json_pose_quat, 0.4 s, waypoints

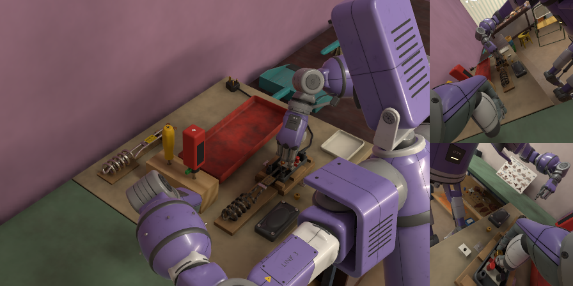R 407 -52 902, -1 0 -100, -40 91 1, 1, tips 13 35 124, 19 59 126, 7 44 68, -10 40 61. L 329 359 982, 0 0 -100, -36 93 0, 0, tips 21 -44 80, 17 -46 124, 6 -44 75, -10 -40 66. Base. Camera -335 856 1926, 58 -50 -64, -64 -77 2
{"right": {"position": [0.407, -0.052, 0.902], "rotation": [0.003, 0.206, -0.978, -0.003], "gripper": 0.001, "thumb": [0.013, 0.035, 0.124], "index": [0.019, 0.059, 0.126], "middle": [0.007, 0.044, 0.068], "ring": [-0.010, 0.040, 0.061]}, "left": {"position": [0.329, 0.359, 0.982], "rotation": [0.000, 0.185, -0.983, -0.002], "gripper": 0.000, "thumb": [0.021, -0.044, 0.080], "index": [0.017, -0.046, 0.124], "middle": [0.006, -0.044, 0.075], "ring": [-0.010, -0.040, 0.066]}, "base": [0.000, 0.000, 0.000]}

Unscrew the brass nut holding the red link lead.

{"right": {"position": [0.406, -0.052, 0.902], "rotation": [0.003, 0.600, -0.800, -0.001], "gripper": 0.000, "thumb": [0.018, 0.047, 0.120], "index": [0.018, 0.043, 0.120], "middle": [0.007, 0.044, 0.064], "ring": [-0.010, 0.041, 0.057]}, "left": {"rotation": [0.000, 0.185, -0.983, -0.001], "index": [0.017, -0.047, 0.125], "ring": [-0.010, -0.040, 0.067]}}
